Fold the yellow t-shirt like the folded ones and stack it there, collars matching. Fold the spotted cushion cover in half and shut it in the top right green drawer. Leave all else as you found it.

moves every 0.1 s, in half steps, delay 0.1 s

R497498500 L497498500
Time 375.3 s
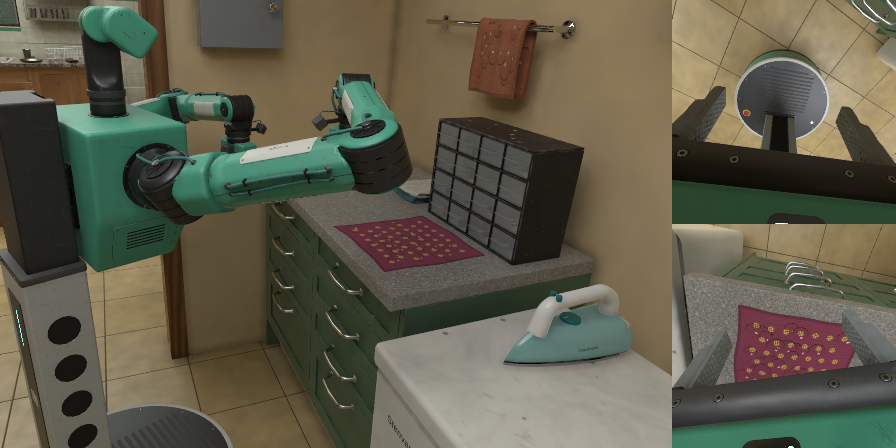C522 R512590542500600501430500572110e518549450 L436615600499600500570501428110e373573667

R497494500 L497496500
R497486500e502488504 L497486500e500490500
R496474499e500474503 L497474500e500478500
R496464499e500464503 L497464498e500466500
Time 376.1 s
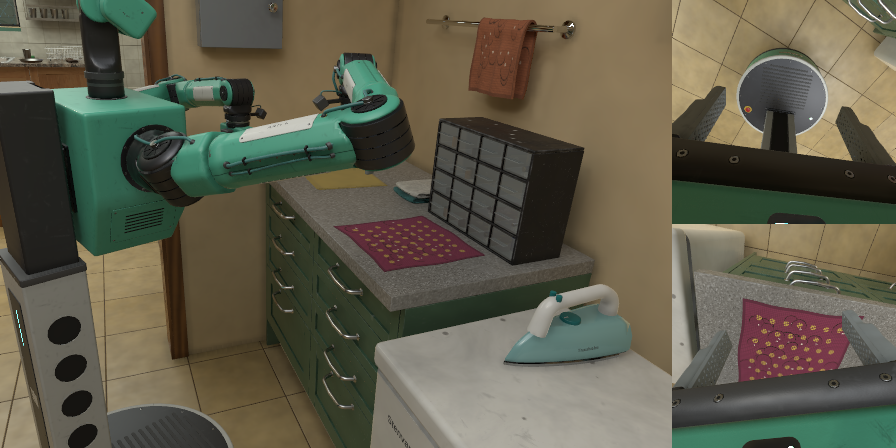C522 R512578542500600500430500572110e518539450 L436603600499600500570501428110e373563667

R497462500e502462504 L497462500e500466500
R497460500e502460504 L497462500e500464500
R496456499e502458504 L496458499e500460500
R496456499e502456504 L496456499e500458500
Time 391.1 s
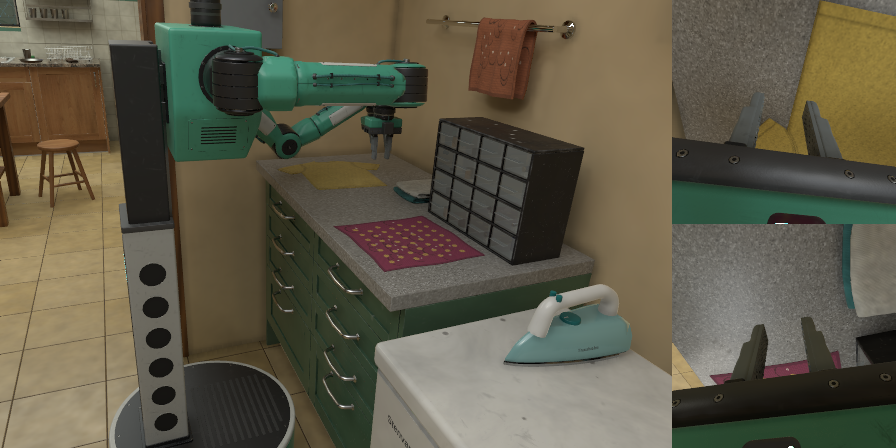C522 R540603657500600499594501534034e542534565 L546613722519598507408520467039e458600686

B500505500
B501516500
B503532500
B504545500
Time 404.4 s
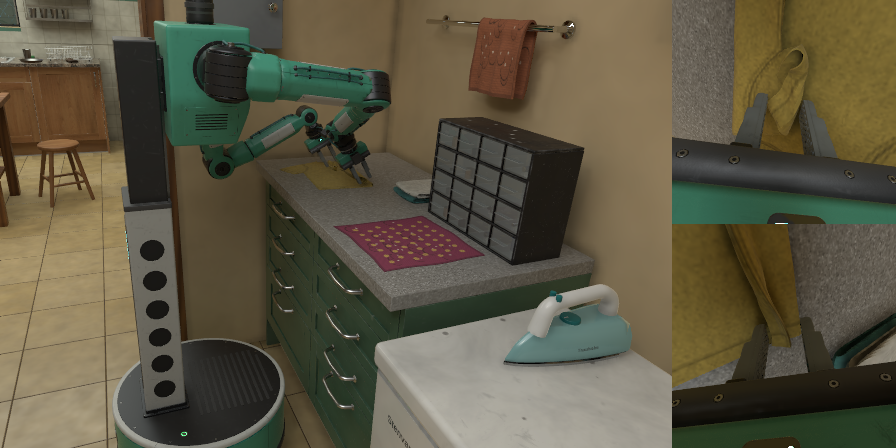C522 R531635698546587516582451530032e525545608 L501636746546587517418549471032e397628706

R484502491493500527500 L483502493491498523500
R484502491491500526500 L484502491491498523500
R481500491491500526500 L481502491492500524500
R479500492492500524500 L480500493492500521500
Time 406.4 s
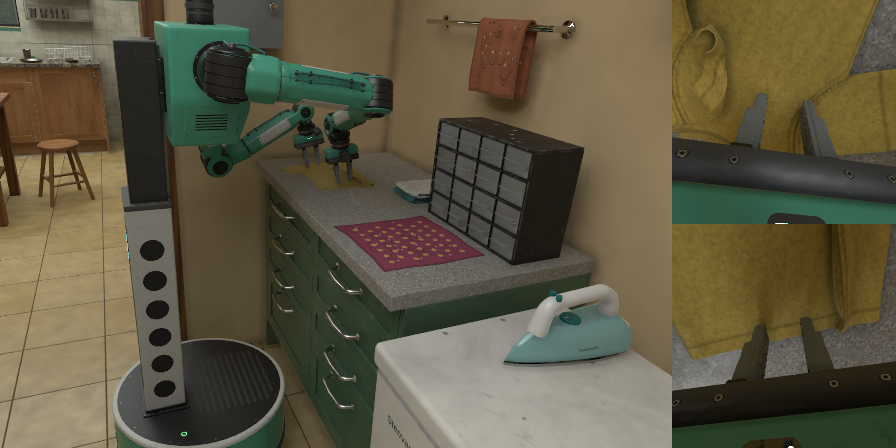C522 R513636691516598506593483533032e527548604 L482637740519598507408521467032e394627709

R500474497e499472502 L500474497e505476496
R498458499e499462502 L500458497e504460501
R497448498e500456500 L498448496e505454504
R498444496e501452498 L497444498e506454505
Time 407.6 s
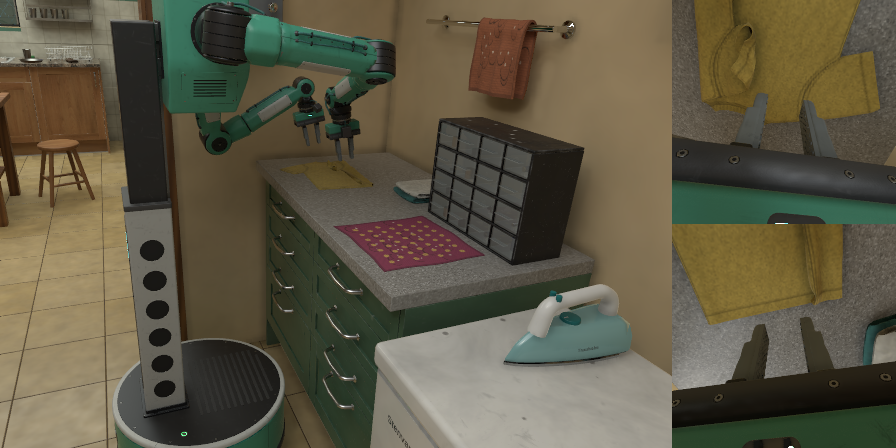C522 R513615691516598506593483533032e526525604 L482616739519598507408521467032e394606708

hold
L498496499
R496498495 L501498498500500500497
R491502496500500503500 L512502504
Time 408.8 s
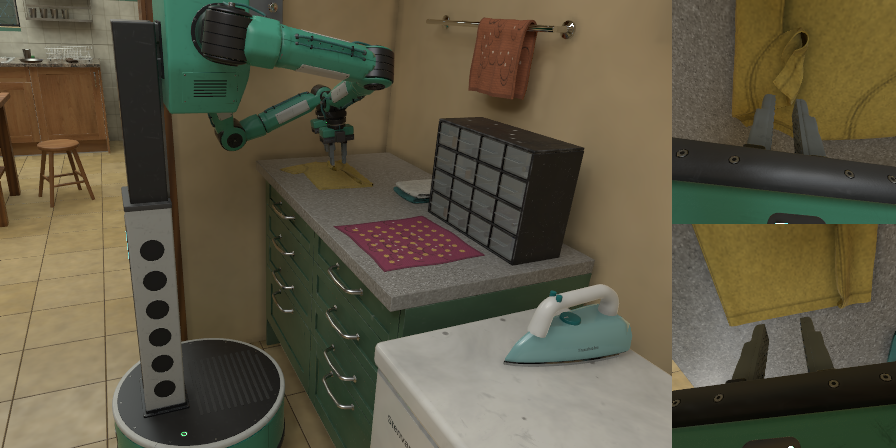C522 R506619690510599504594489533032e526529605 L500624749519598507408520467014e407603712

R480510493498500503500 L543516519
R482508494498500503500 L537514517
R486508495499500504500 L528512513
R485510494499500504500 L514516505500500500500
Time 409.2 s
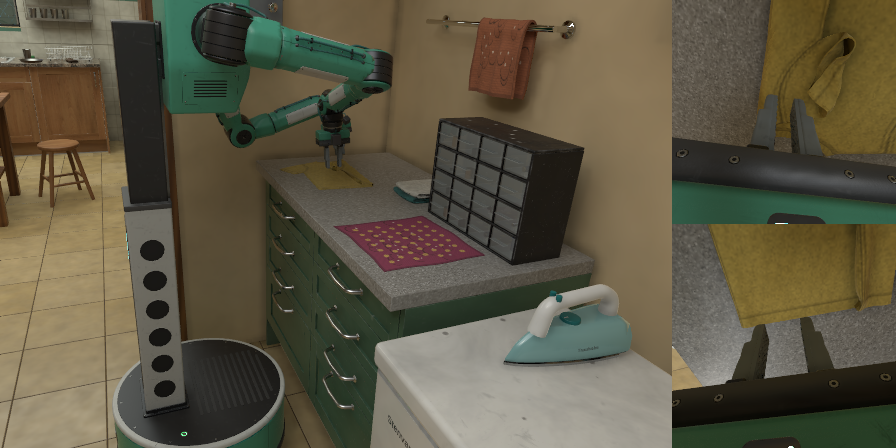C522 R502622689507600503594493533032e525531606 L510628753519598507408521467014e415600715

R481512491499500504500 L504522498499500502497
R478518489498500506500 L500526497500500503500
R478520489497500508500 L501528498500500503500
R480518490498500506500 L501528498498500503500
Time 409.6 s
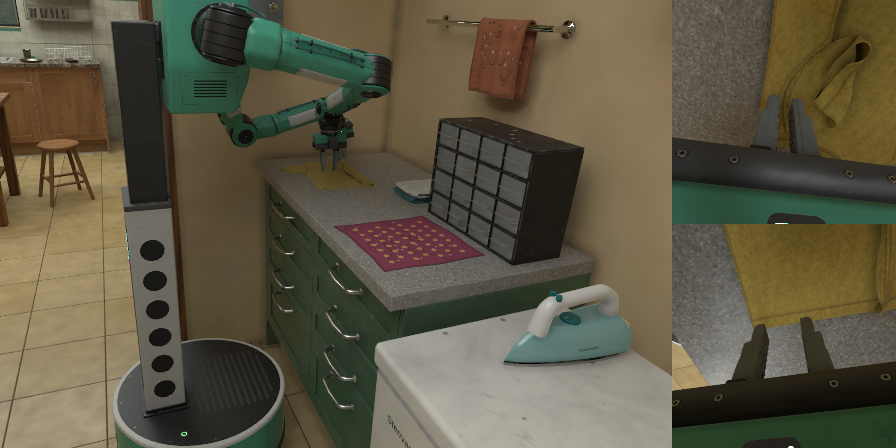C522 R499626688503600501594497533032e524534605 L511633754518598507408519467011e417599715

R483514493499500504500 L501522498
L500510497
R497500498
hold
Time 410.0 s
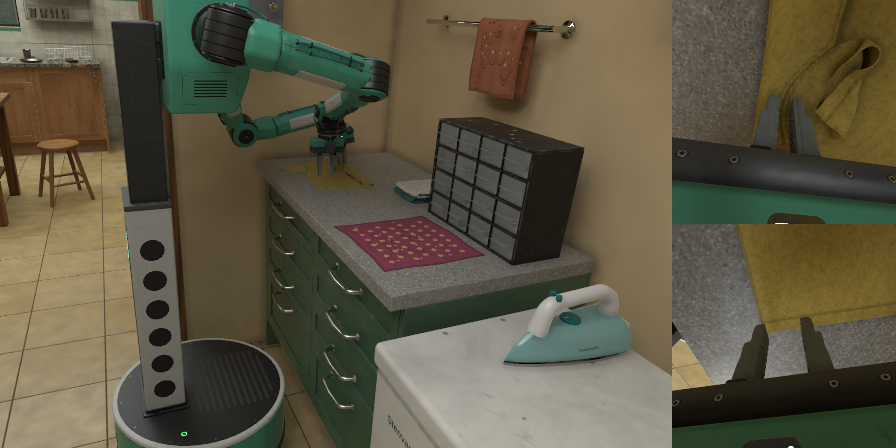C522 R496628687500600500594500534032e523537605 L511638754517598506407518467011e417599714

hold
L489500492500500503500
L481502486499500504500
L477502484499500504500
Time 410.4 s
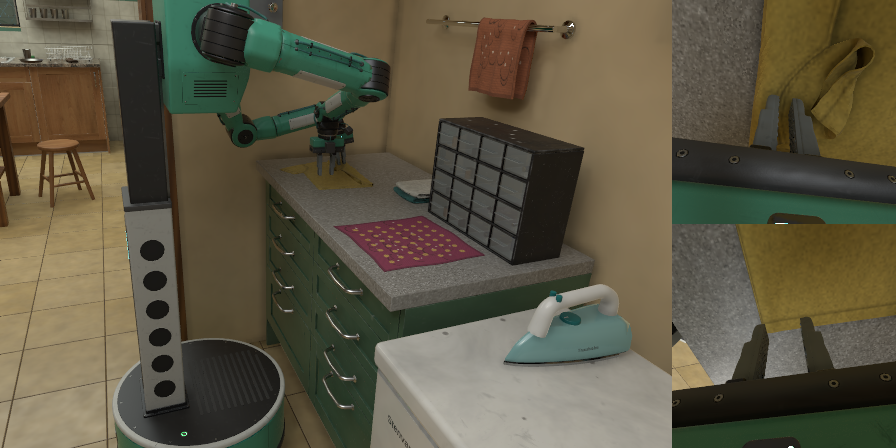C522 R496628687500600500594500534032e523537606 L510638753515599506407516467011e417599714

R498498496 L477502484499500504500e494506491
L475502484499500504500e493506490
L476498482
L476498482499500502500
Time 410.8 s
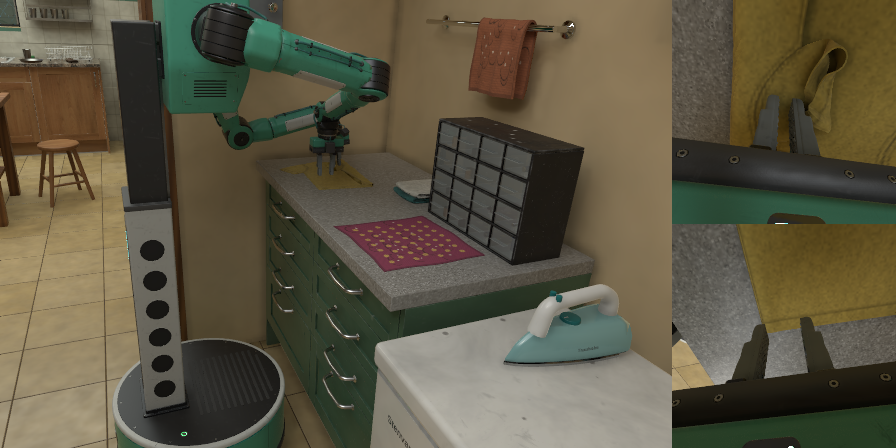C522 R496628687500600501594500534032e523537605 L505639750512599505407513467011e414601712

L476498482
L475498484500500503500
L475498484
L476498482499500502500
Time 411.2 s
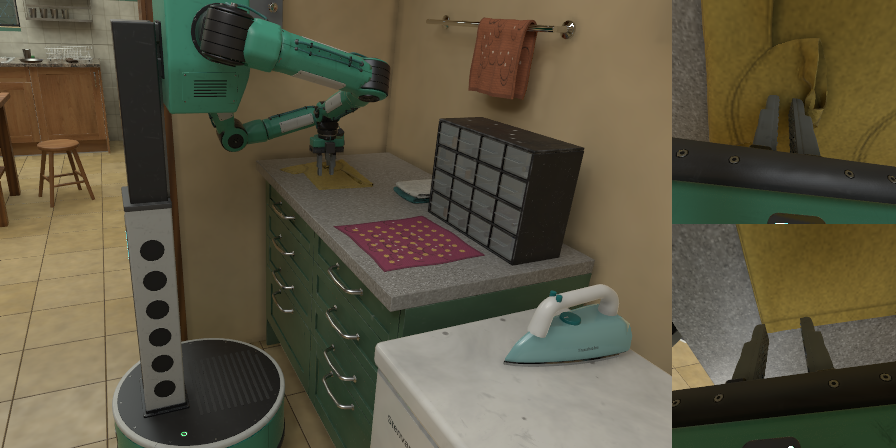C522 R496628687500600500594500534032e523537605 L500639747511599505407512467011e409603711

L476500482
L477498484499500502500
L475498484
L475498484500500503500
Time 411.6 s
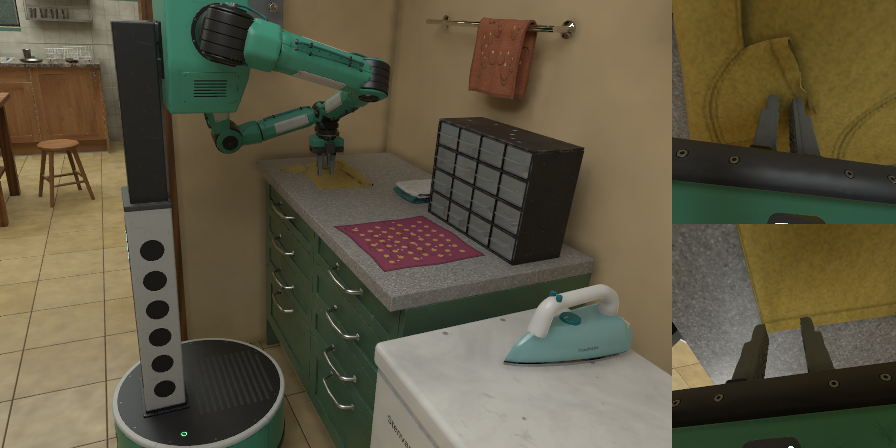C522 R496628687500600500594500534032e523537605 L495639743510599504406511467011e404604709

L476498482
L476498482e487506488
L476498482499500502500e487506488
L476498482e487506491
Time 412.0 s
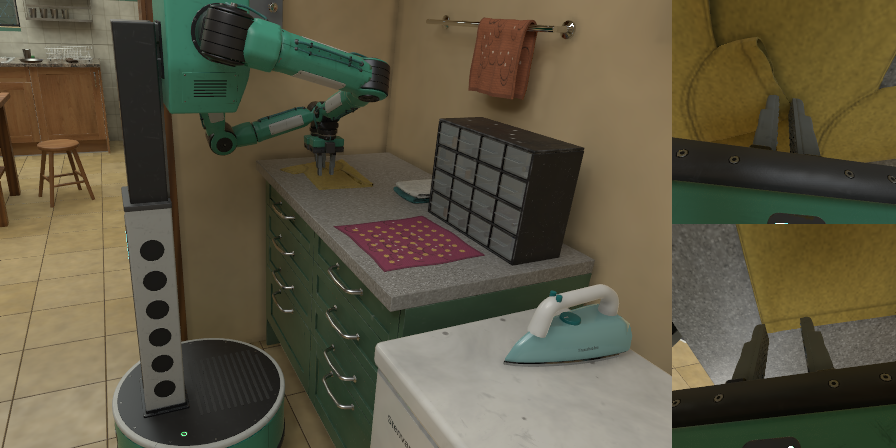C522 R496628687500600500594500534032e523537605 L490639740509600504406510466011e400606707

L476496482499500502505
L472486487
L471472492500500500504
L470466493
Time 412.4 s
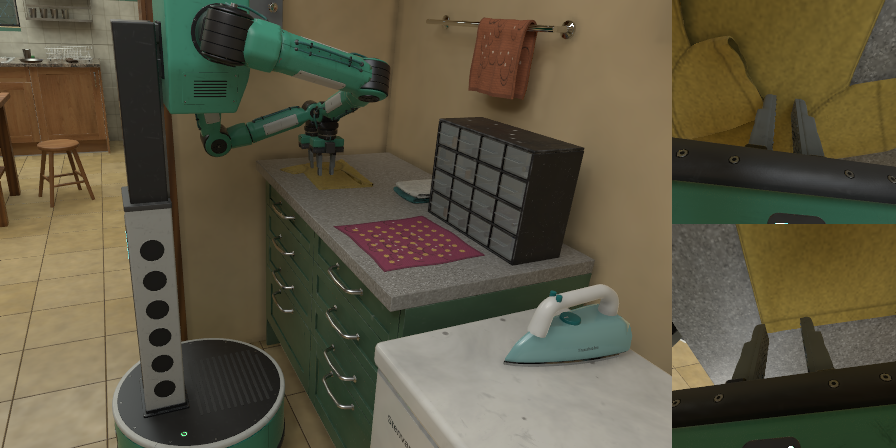C522 R496628687500600500594500534032e523537605 L484637738508600503406509466020e395607706

L470468493
L482480494
hold
hold
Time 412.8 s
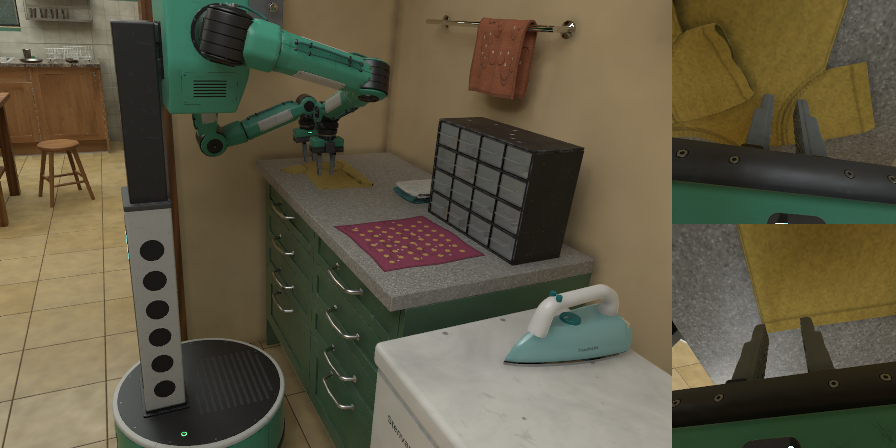C522 R496628687500600500594500534032e523537605 L479632737508600503406509466020e392607706

hold
L480498493500500503505
L458498489498500506513
L441498486497500508500e466502492
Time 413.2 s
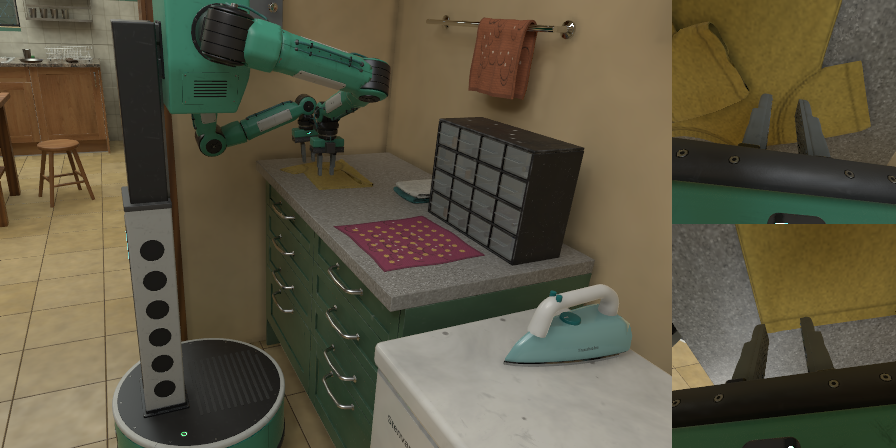C522 R496628687500600500594500534032e523537605 L477632736507600503406507466033e391607706

L438496487497500508506e463502490
L442498485499502509500e466500492
L452500487499502509500
L473498493
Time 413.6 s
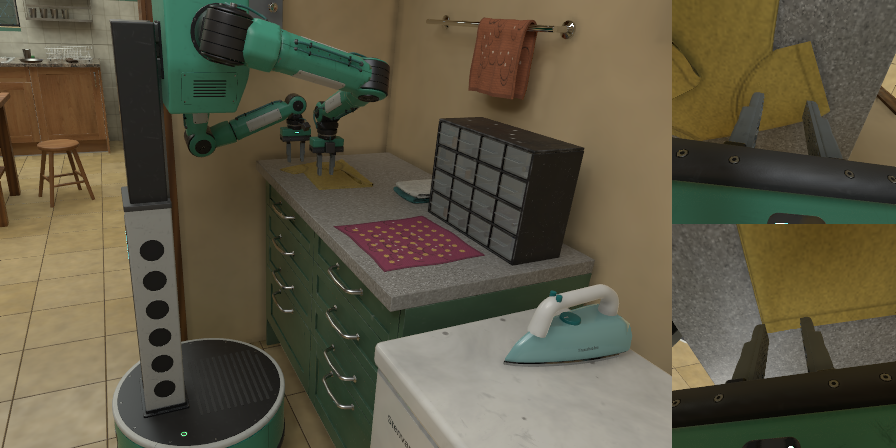C522 R496628687500600501594500534032e523537605 L464632734501600501406501467039e382607704

hold
hold
L500498497
R500500497 L498500496
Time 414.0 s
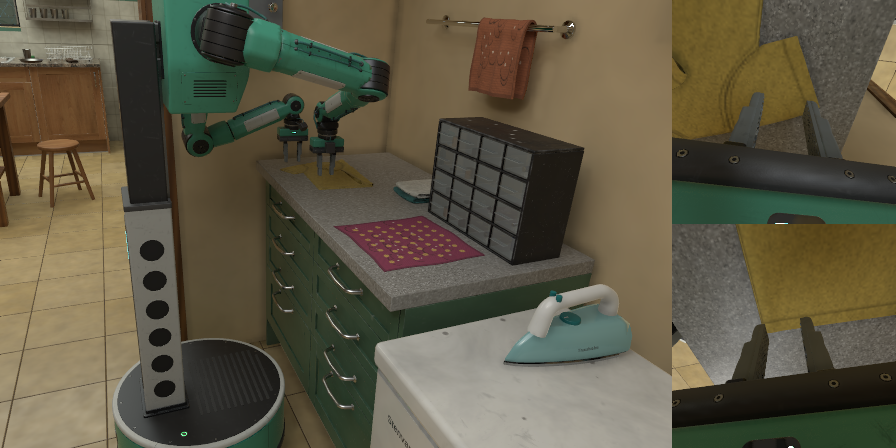C522 R496628687500600500594500534032e523537605 L462632734499600500406500467039e380607704

R496508495 L496506495
R495520494 L495514496
R493528492 L494520495498498499500
R493532492 L494522495
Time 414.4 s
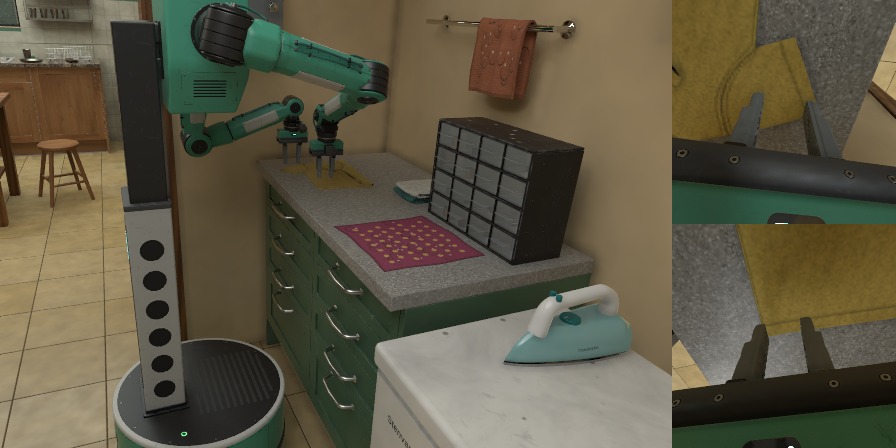C522 R495632687500600501594500534032e523539605 L462634733500600500406500467039e379607703

R493530492 L494522495
R496524492500498500500 L495516496
R498512493 L495508496
R498502496
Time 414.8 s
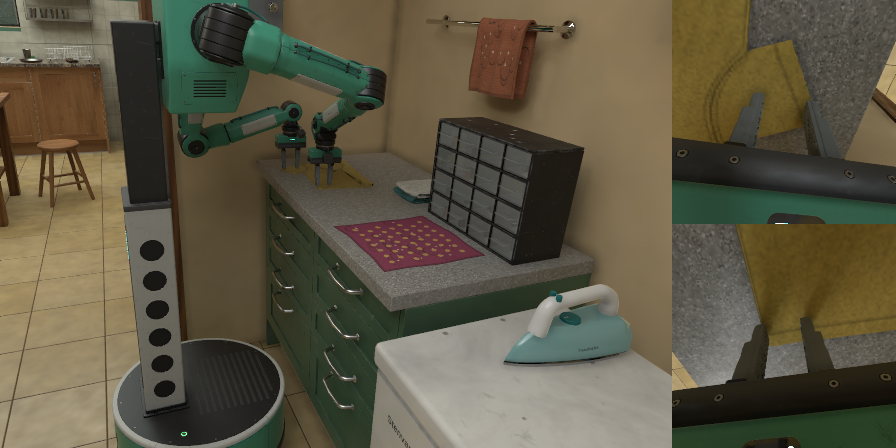C522 R494638686500600500594500534032e521543606 L461639733500600500406500466039e376607702

hold
hold
R500500497 L500500497
R500502497 L500502497
R500502497 L500502497
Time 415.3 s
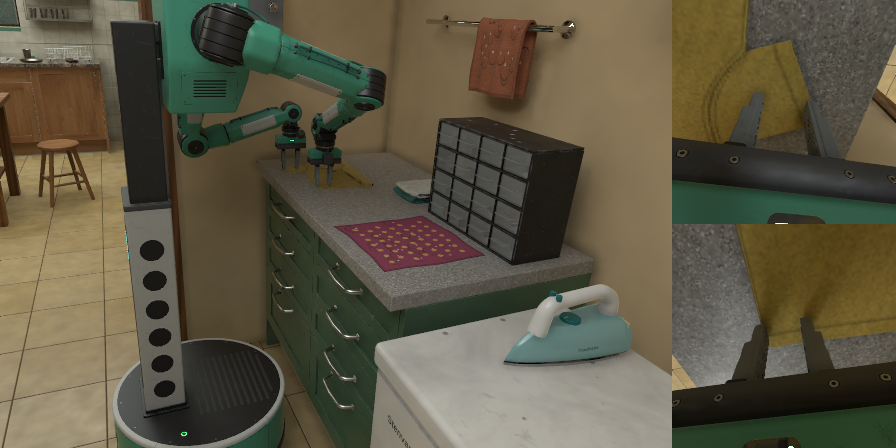C522 R494638685500600500594500534032e521543606 L461639733500600500406500466039e376607702

R500502497 L498502499
R498504499 L498504499
R497504498 L497504498
R498504496 L498504496
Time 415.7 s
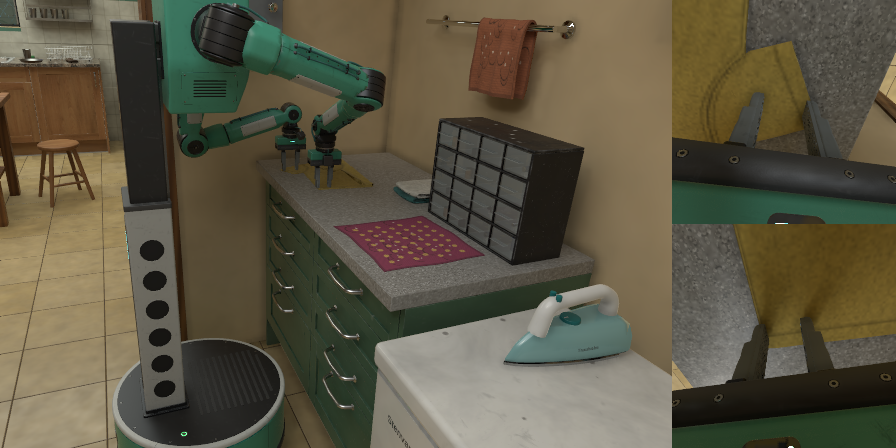C522 R494639686500600500594500534032e521544606 L461641733500600500406500466039e376607702

R500504497 L500504497
R500504497
hold
hold
hold
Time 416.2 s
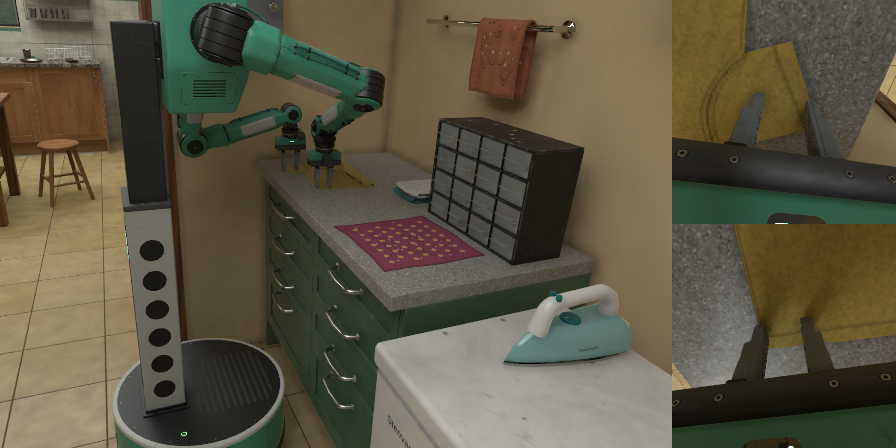C522 R494640686500600501594500534032e521544606 L461641733500600500406500466039e376607702

hold
R500504497499500502497 L500504497501500498494
R501504498 L501502498
R501504498500500500496 L503502500500500500495
R504504498 L504504501
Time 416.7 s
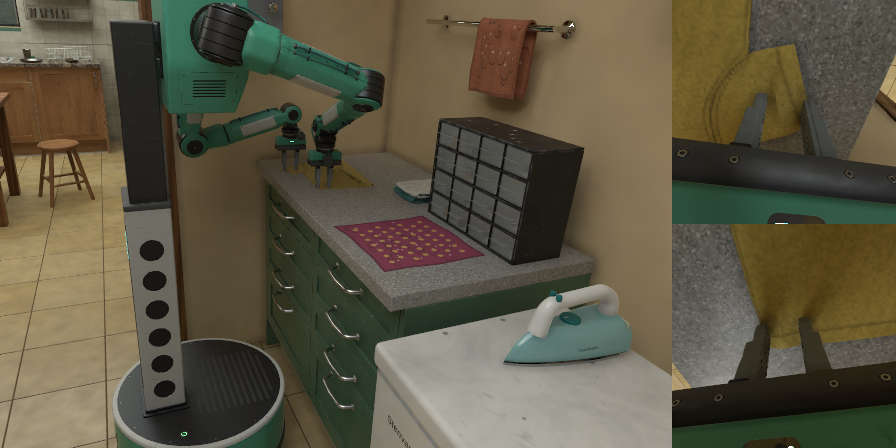C522 R495640686500600500594500534025e521544606 L461641733500600500406500466028e376607702

R504502498500500500495 L506504499500500500495
R504504498 L506502499
R503504500499500502496 L504502498501500498495
R504504498 L503502500
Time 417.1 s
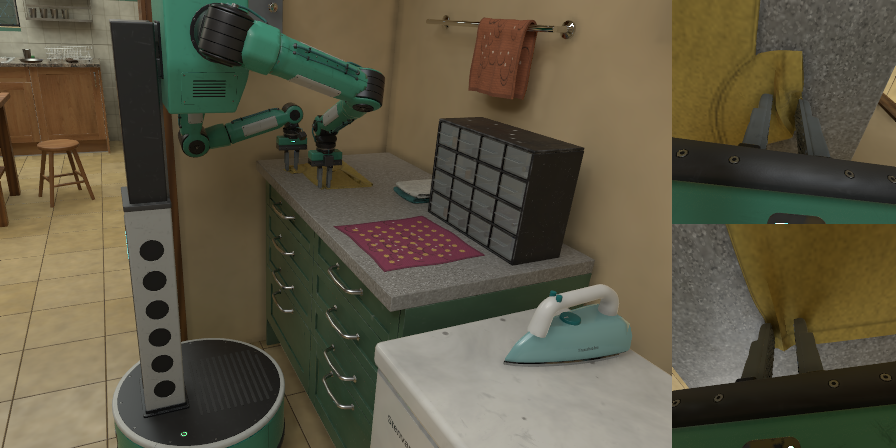C522 R495640686500600500594500534016e521544606 L462641733500600500406500466018e377607702

R504504498500502500496 L503504500500500500495
R504502498 L506504499
R504504498500500500497 L506502499500500500496
R504504498 L506502499
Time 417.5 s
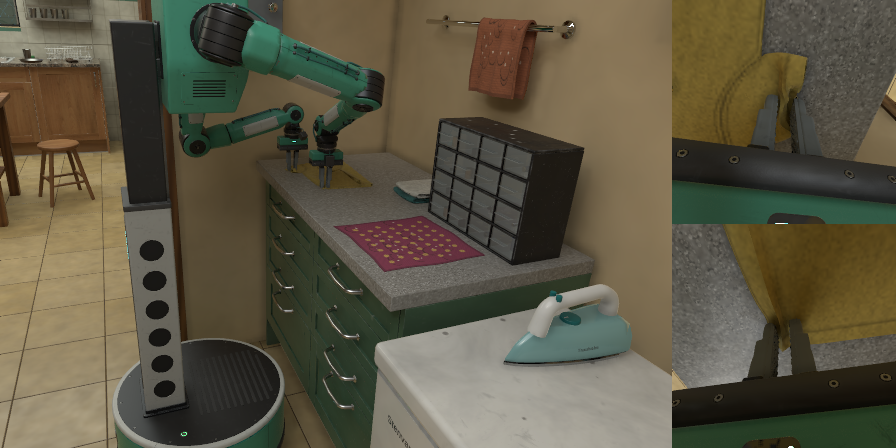C522 R496640686500600500594500534009e521544606 L463641734500600500406500466010e378607703

R504504498500500500497 L504504501500500500497
R504504498 L504504501
R504504498 L503502500501500498495
R506504499 L504502498
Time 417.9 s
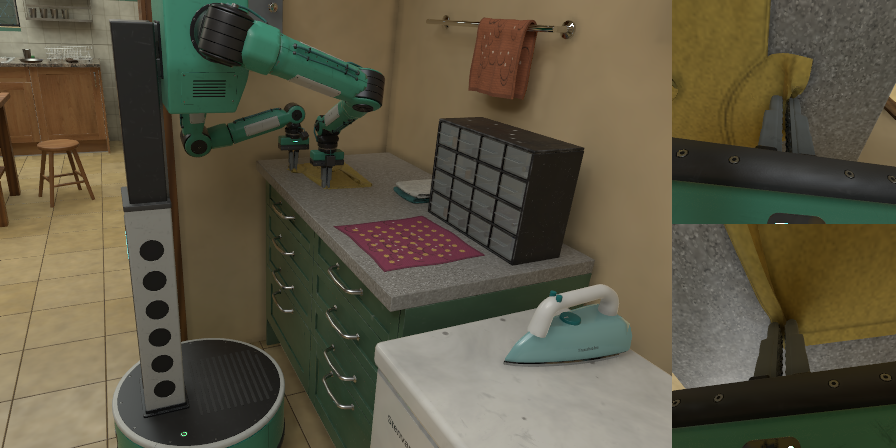C522 R497640686500600500594500534004e521544606 L464641734500600500406500466003e379607703

L504504498
hold
hold
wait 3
R502500497 L501494498
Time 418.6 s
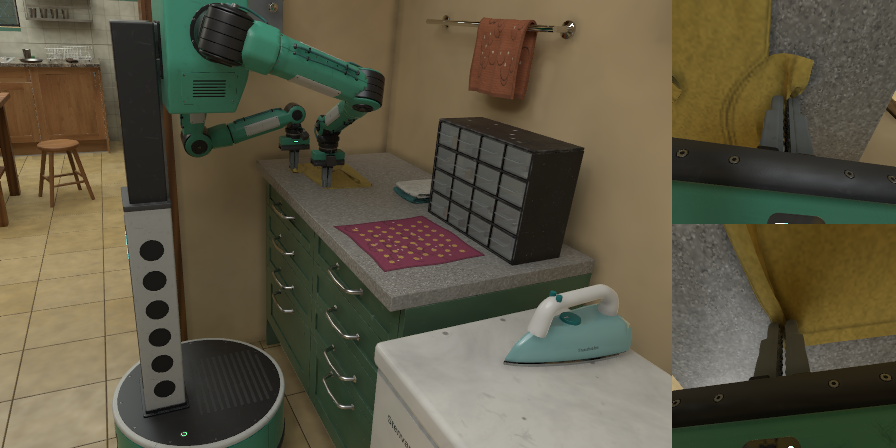C522 R497640687500600500594500534004e521544606 L464641734500600500406500466003e379607703

R502498497499500502500 L501486498
R502494497498500503500 L506478499499500502500
R501490498496500505500 L507474500
R503488500498500506500 L512472501
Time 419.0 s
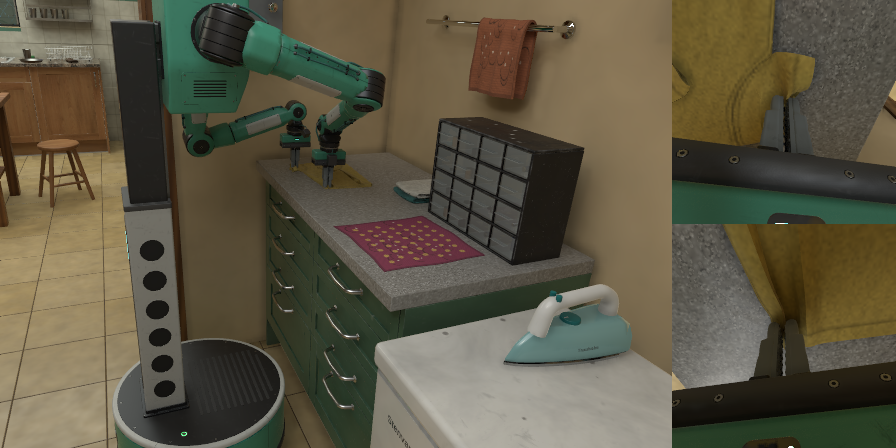C522 R498639687498600499594502534004e521544606 L465638735500600500406499466003e380607704

R504486501498500506500 L513472502
R507486500498500506500 L519472504
R509488501497500508500 L524472508
R512490501497500510500 L530474510499502502500
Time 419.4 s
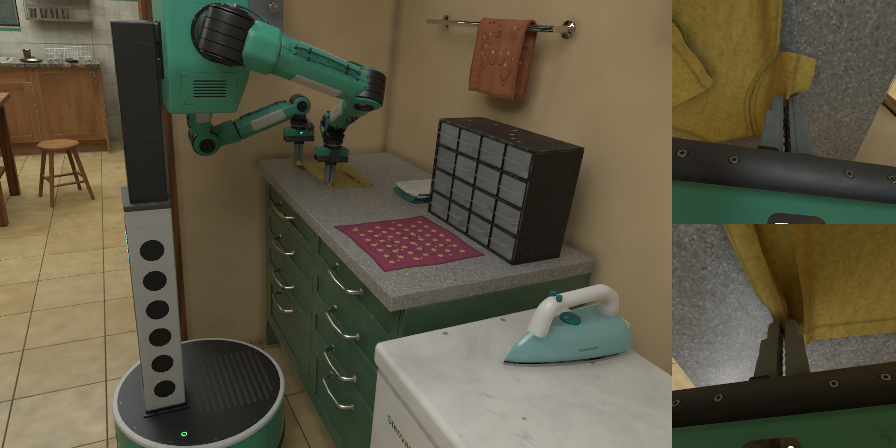C522 R499636687493600497594507534004e521543606 L469632736499600500406499466003e385607707

R512490501497500510500 L536476511
R516490502496500509500 L541478512499500502500
R515490503496500509500 L543480512498500503500e552484530
R516492505497500510500 L548484513499500504500e551476545
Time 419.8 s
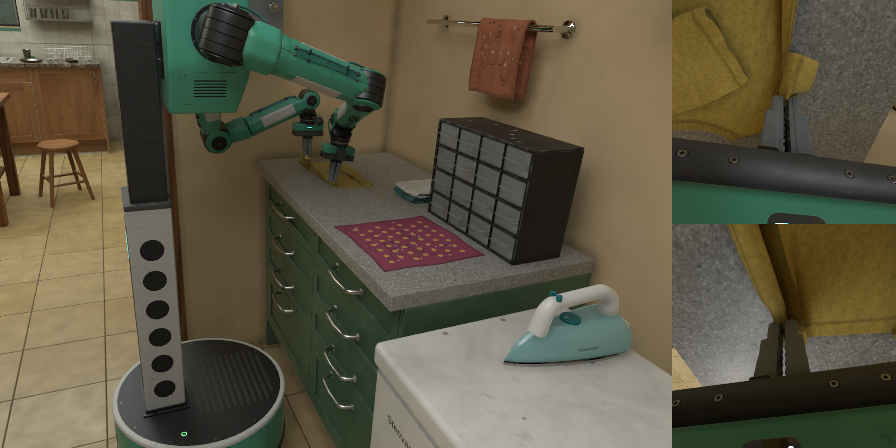C522 R502635688486599494593515534004e521544606 L477627739498600498406497466003e394605711

R516494505497500510500 L550488517499500504500e553472546
R519496504497500510500 L550492519498500506500e556472538
R519496504496500509500 L550496517497500508500e560474529
R518498503496500509500 L547500514497500508500e561474522
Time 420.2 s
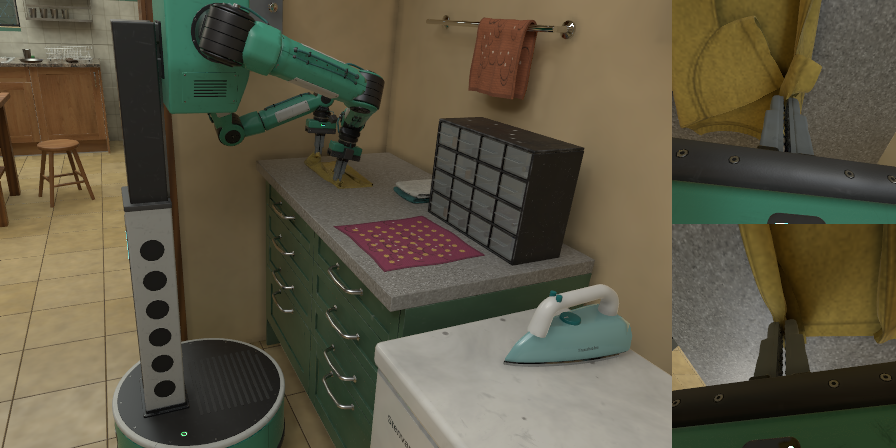C522 R507634690478597492591524533004e519545607 L488626743492600497406492467003e405600720

R515498503496500512500 L545504513496500509500e560474516
R513500502496500512500 L542508513496500512500
R512504501497500510500 L537512510496500512500
R510504503496500509500 L531514508496500512500
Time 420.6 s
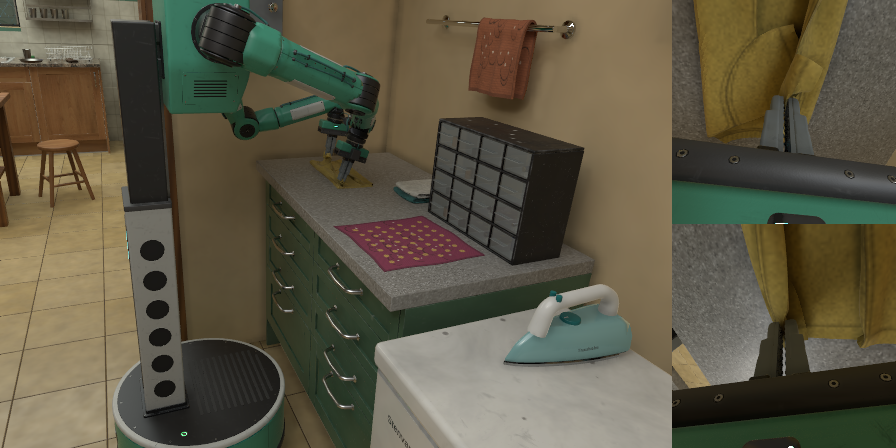C522 R510634691470595489589533532004e517547610 L498628746484599494407483467003e418594723

R509502501496500509500 L527514507495500514500
R504502501497500510500 L520514507495500514500
R507504498499500509500 L516516505494500515500
R504504498497500508500 L513518499495500516500
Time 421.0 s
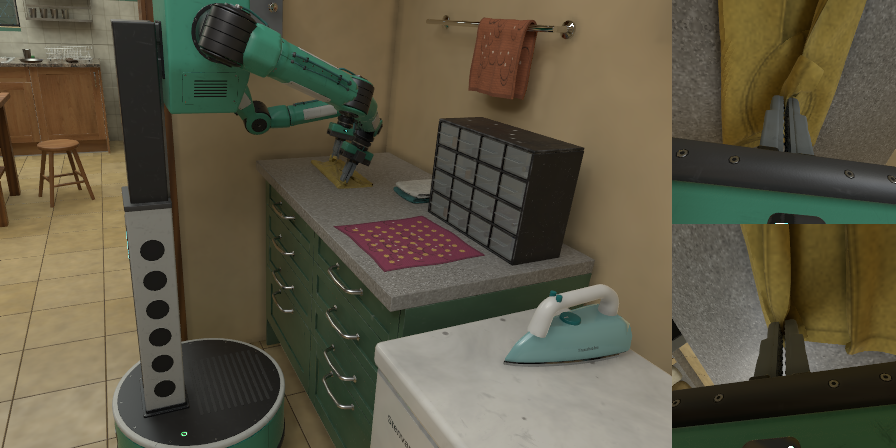C522 R512635692462592486586540531004e513550614 L504632749474596490410472468003e429589724

R501504498497500508500 L508516499495500516500
R500504497497500508500 L503514500495500514500
R498502496498500506500 L501510498495500514500
R498500496498500503500 L500506497
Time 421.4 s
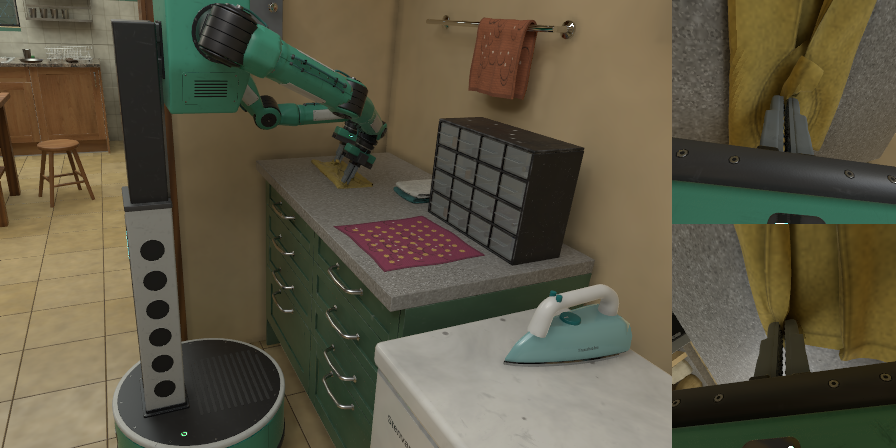C522 R513636692457589484584546530004e509552619 L506635749463592486414460469003e437584724

R498498496
R498496496500500500500
hold
hold
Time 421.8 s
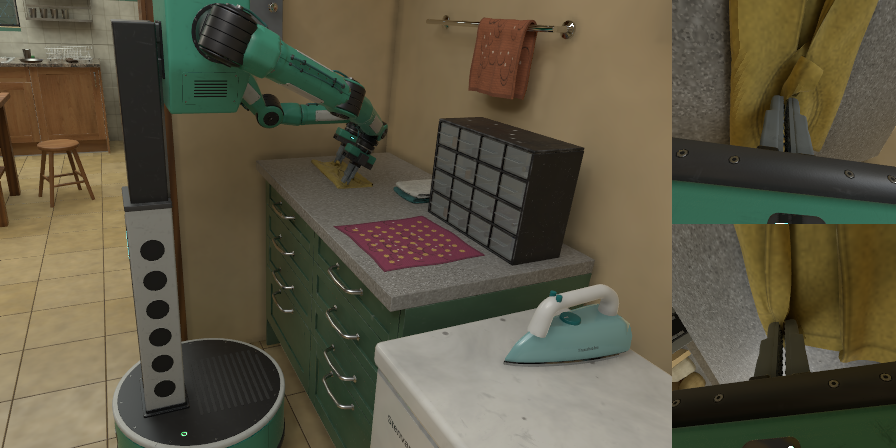C522 R513636693456588484583547530004e507552620 L506636749460591485415458469003e440582724

hold
R496498495504500491505 L495496496503500492510
R496496495509500481512 L492494494506500485517
R495494494508500479500 L488492493506500482500
R494494495508500479508 L490492493507500480510
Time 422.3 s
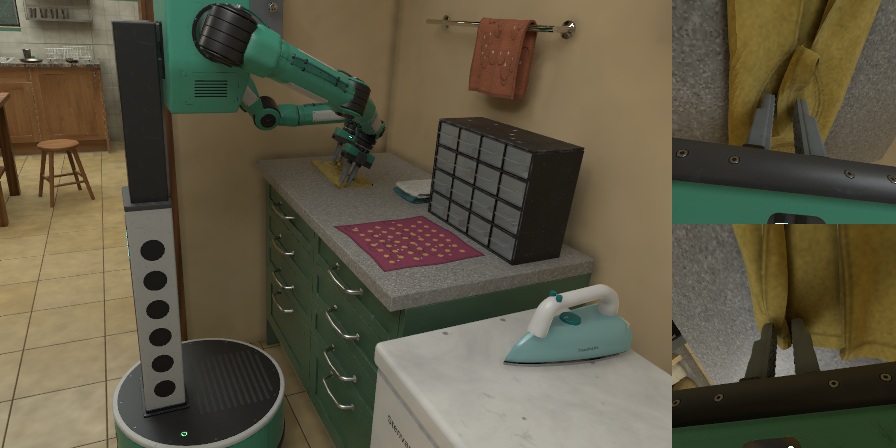C522 R513636692462592486586540531016e511551616 L505636749466593487412463468020e435585724

R495494496508500479500 L491494496509500481500e462518505
R496494495508500479508 L491496496509500481510
R495494496510500480500 L492494494506500482500
R496494495510500480508 L492494494506500482510
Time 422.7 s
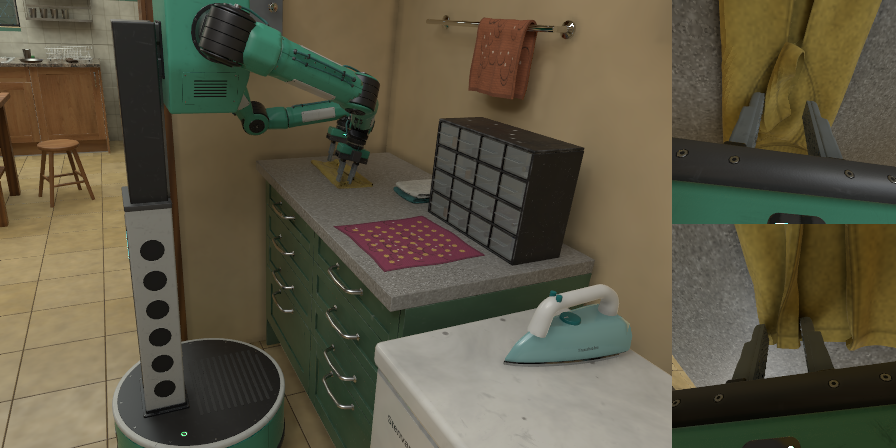C522 R512636692478597491591524533032e517547610 L503635748479598493408478467040e425590725

R496492495508500479500 L492492494507500480500
R498492496509500477500 L491494496507500480500
R497498498510500473500 L492500497509500477500
R498502499511500468500 L496506499512500474500
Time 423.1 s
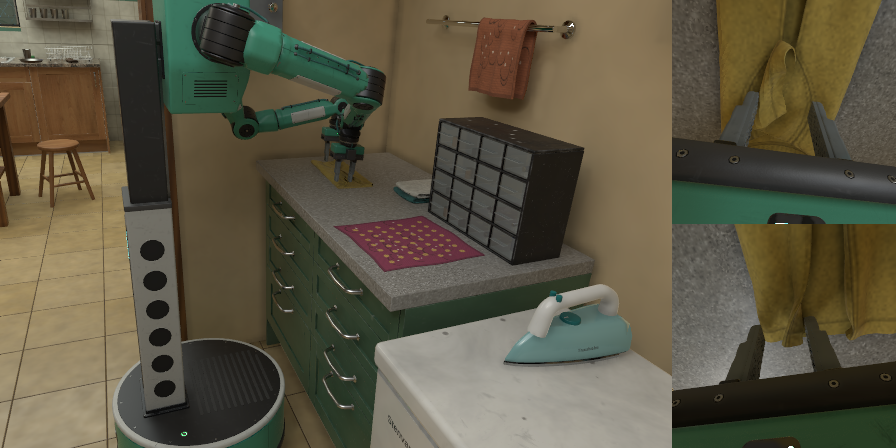C522 R511635691494600498594507534040e521542607 L502634748494600497406493466050e416595724

R497504498511500468500 L494508501510500473500
R500502497511500471500 L497508500509500474500
R507500500509500481500 L510504500506500485500
R513500502 L523500502502500494500
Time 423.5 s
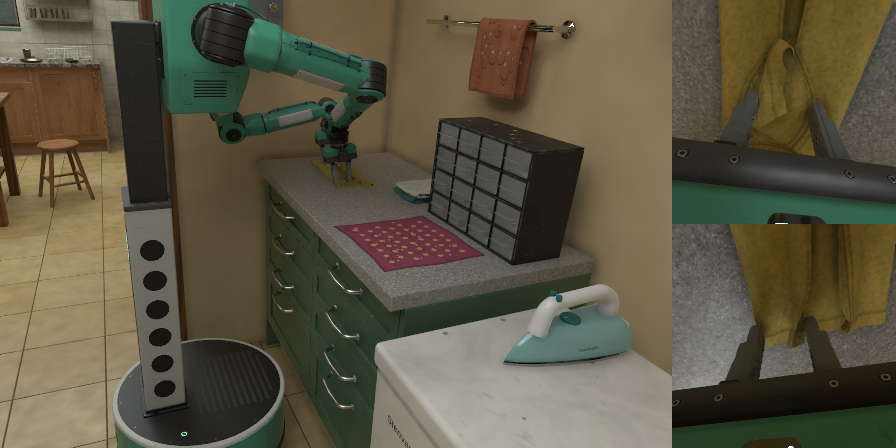C522 R511636692517598506593482533040e522538608 L501636748513599505407514467050e405599722

R518500503 L532498504
R516500505 L532500504
R515498503 L529498504
R513496502 L525496503
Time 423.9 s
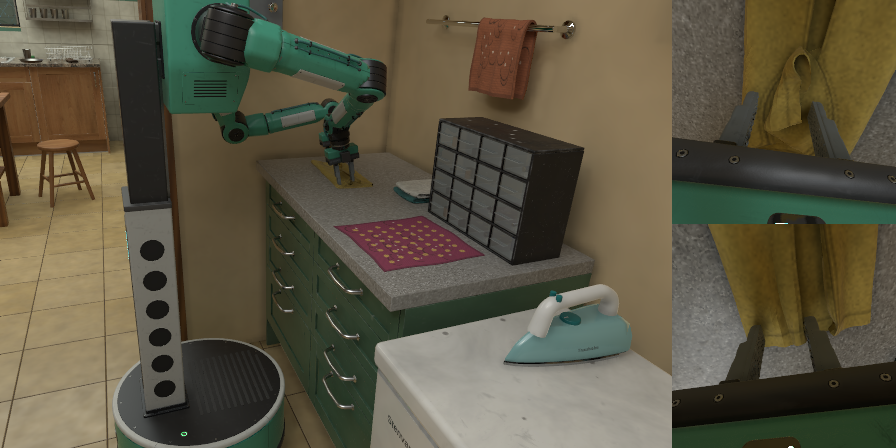C522 R515636693519598507592479533040e522538608 L507636749516599505407517467050e409598722

R513496502 L526496502
R515498503 L528498503
R515498503 L531496505
R516498502 L529498504
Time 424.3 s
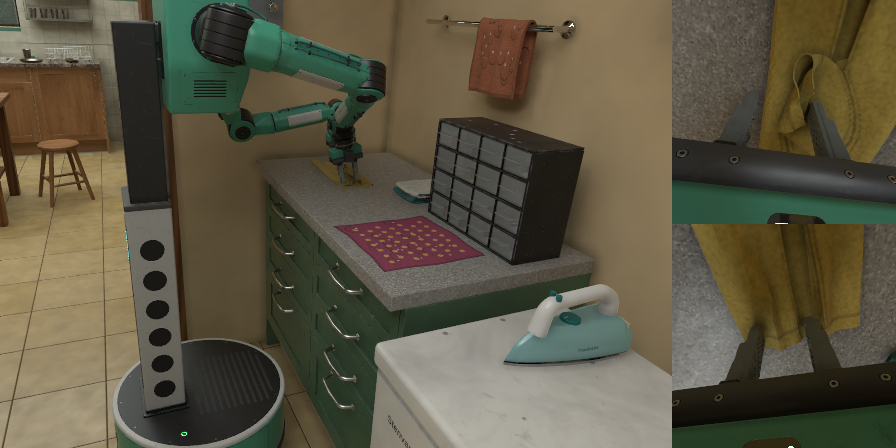C522 R518636694519598508592479533040e521538609 L513636750516599505407517467050e416596722

R516498502 L529498501
R515498503 L529496501
R515498503 L529496504
R515496503 L526494504
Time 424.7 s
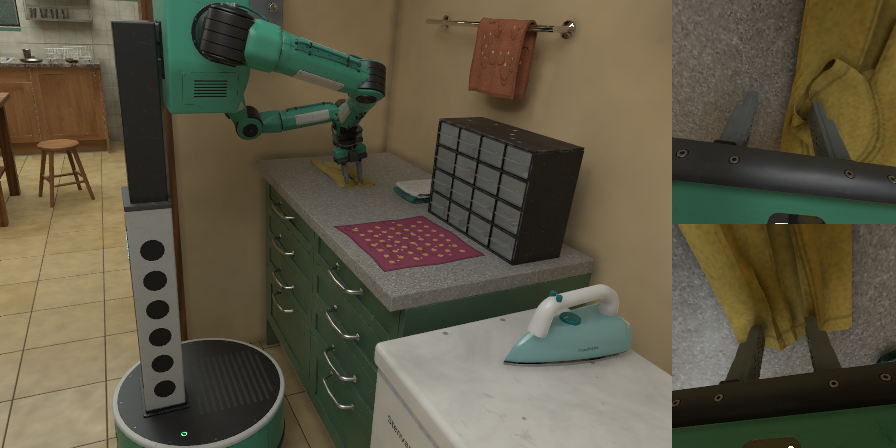C522 R522636695519598507592479533040e521539609 L520636751516599505407517467050e422593722

R510480500499500502500 L517480500e526490494
R504462498498500503500 L508462496
R501452498499500504500 L502454494
R501454498499500504500 L499456494
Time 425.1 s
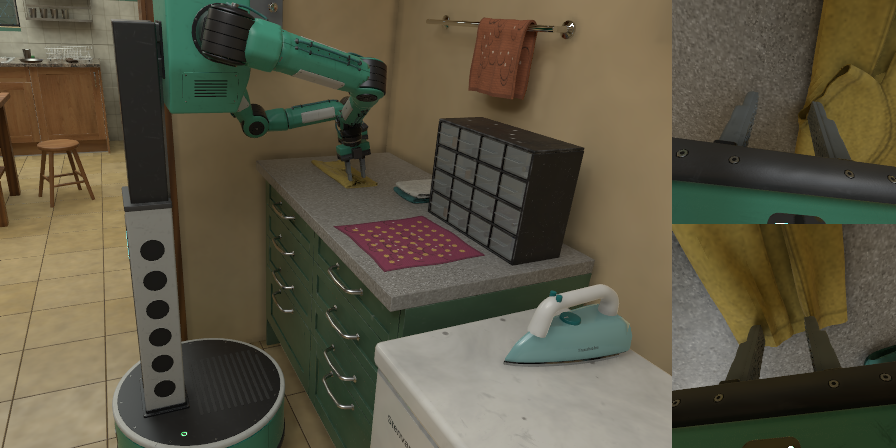C522 R524632696518598506592481533040e522537609 L524633752516599505407517467050e427591722

R500472497 L501472496
hold
hold
hold
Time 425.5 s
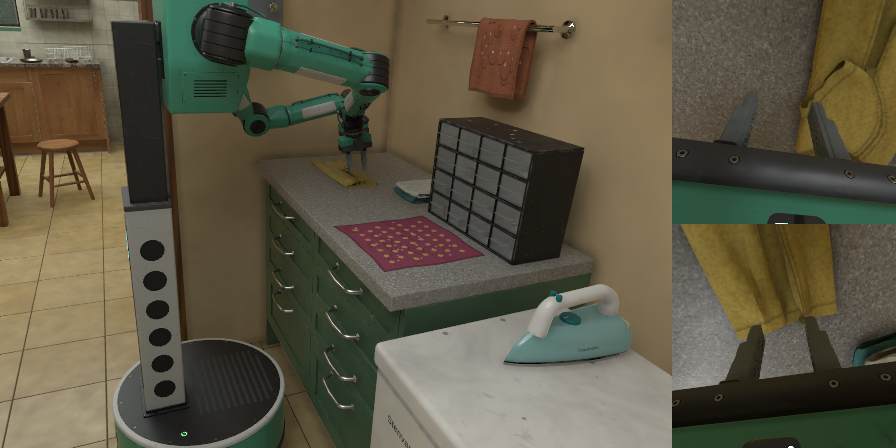C522 R525626696516599506593483533040e523533608 L525627752516599506407517467050e428590723

R498496496 L497494498
R498488496e498486506 L497486498e506488499
R500472497e498472506 L498472496e506472499
R498456499e498462503 L500456497e507458500
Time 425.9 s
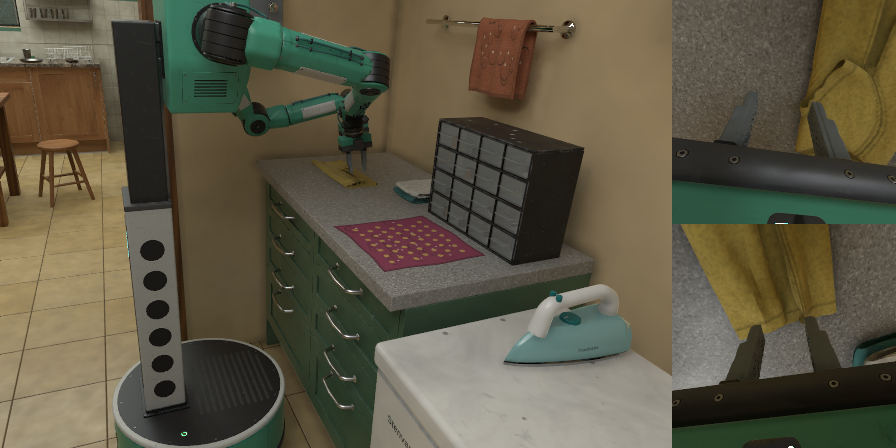C522 R525625696516599506593483533040e523532608 L525626752516599505407517467050e428590723

R498448496e499458502 L500448497e506454502
R498450496e499458502 L498448496e506454502
R500454497e498462503 L498454496e506454502
R500458497e498464503 L498458499e506456499
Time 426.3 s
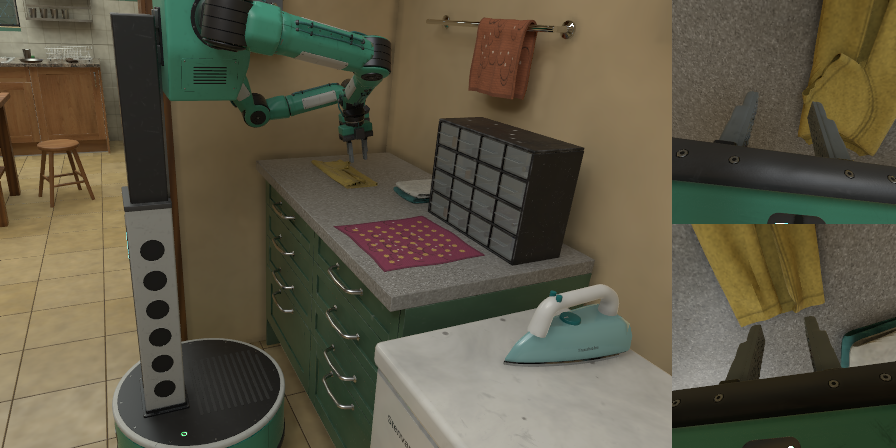C522 R525615696516599506593483533040e523522608 L525616752516599506407517467050e428581723

R497470498e495470504 L498468499e505458496
R497486498 Le505474496
hold
hold
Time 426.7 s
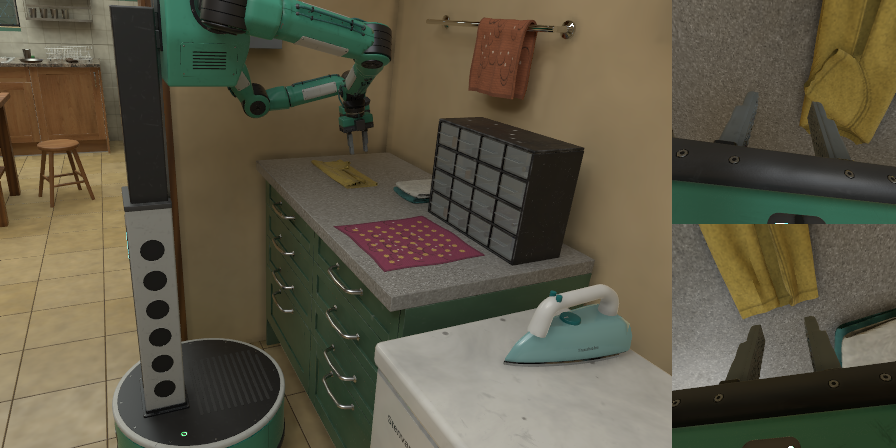C522 R524609696516599506593483533040e523515609 L525610752516599505407517467050e428573723

hold
hold
B500499500
B500490500
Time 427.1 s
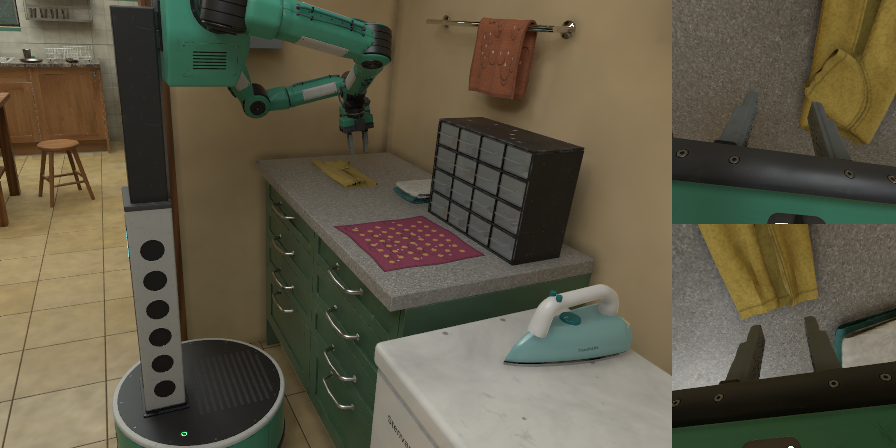C522 R524609696516599506593483533040e523516609 L525610752516599505407517467050e428573723

B500475500
B500461500
B500454500
B500456499
